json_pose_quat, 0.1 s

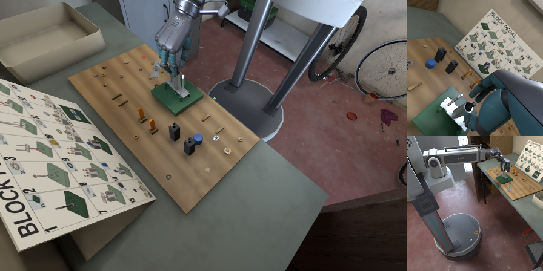R 643 -133 944, 0 0 -100, 100 0 0, 30, tips 15 25 122, 24 70 123, 6 70 123, -8 31 77, -18 32 69. Base. Camera 989 154 1325, -46 -21 -86, -57 82 11
{"arm": {"position": [0.643, -0.133, 0.944], "rotation": [0.002, 0.709, 0.706, 0.001], "gripper": 0.030, "thumb": [0.015, 0.025, 0.122], "index": [0.024, 0.070, 0.123], "middle": [0.006, 0.070, 0.123], "ring": [-0.008, 0.031, 0.077], "little": [-0.018, 0.032, 0.069]}, "base": [0.000, 0.000, 0.000]}

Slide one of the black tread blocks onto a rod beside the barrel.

{"arm": {"position": [0.650, -0.124, 0.975], "rotation": [0.002, 0.712, 0.702, 0.002], "gripper": 0.036, "thumb": [0.015, 0.022, 0.122], "index": [0.023, 0.073, 0.123], "middle": [0.006, 0.074, 0.123], "little": [-0.018, 0.033, 0.071]}}
